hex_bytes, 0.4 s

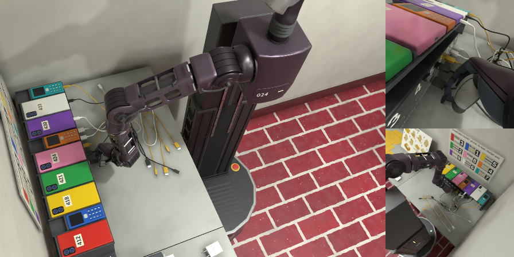R -177 1434 727, -39 90 -17, -40 0 92, 0, tips 15 28 90, 16 40 91, 6 37 59, -8 34 53, -18 33 48. Base. Camera 1450, 11 84 53, 99 -12 0

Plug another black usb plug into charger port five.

85A7E88157F47F981EFFF80080C7FB8007F07F68018017DD8018017E48018067DF800800800
